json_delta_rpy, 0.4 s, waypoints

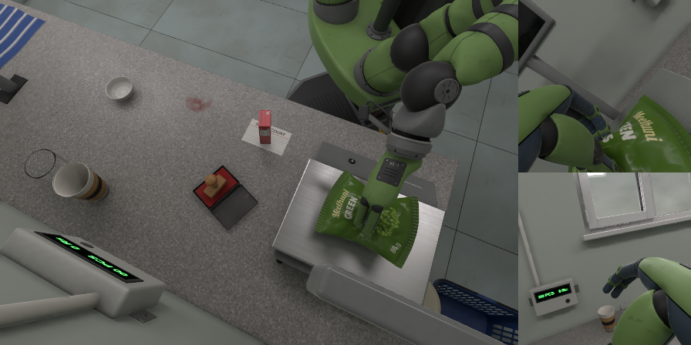R 590 11 364, 17 78 -60, 92 9 39, 118, tips 15 -28 141, 23 110 144, 6 110 144. L 411 609 167, -2 35 -94, -79 -58 -20, 36, tips 15 -9 146, 23 -60 144, 7 -59 145. Camera 630 635 714, -7 -33 -94, -94 35 -5

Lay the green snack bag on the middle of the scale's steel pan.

{"right": {"position": {"x": 0.3, "y": -0.9, "z": -0.1}, "rotation": {"roll": 0.0, "pitch": -0.1, "yaw": 0.0}}, "left": {"position": {"x": 0.1, "y": -1.0, "z": -24.2}, "grip": 0.17, "thumb": {"thumb_x": -0.9, "thumb_y": -3.0, "thumb_z": 0.3}, "index": {"index_x": 0.4, "index_y": 2.9, "index_z": -1.5}, "middle": {"middle_x": -0.2, "middle_y": 3.5, "middle_z": -1.5}}}
